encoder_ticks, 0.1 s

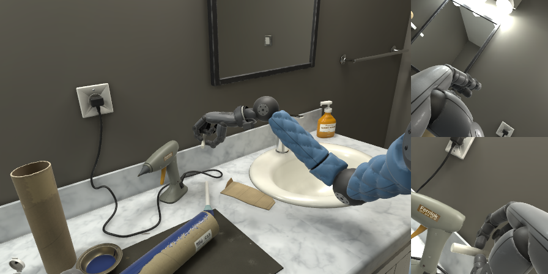R joints 13 43 36 101 52 -63 -3, 524 -597 168, 52 3 -85, 83 -24 50, 0, tips 17 34 108, 25 54 109, 6 44 66, -13 41 59. L joints 40 25 -7 127 67 -47 62, 489 102 402, 8 -100 -3, -90 -6 -43, 96, tips 17 13 122, 29 -106 124, 6 -107 125, -18 -107 121. Torso joints 345. Camera 325 196 515, 21 -90 -37, -98 -21 -5
2198,2541,2457,3198,2644,1330,2014,0,17,34,108,25,54,109,6,44,66,-13,41,59,2500,2331,1972,3495,2813,1516,2749,96,17,13,122,29,-106,124,6,-107,125,-18,-107,121,345

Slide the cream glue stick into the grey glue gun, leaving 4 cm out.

2251,2514,2421,3157,2562,1384,2068,0,18,37,106,25,52,107,6,44,66,-13,41,59,2500,2331,1972,3495,2813,1516,2749,96,17,13,122,29,-106,124,6,-107,125,-18,-107,121,345
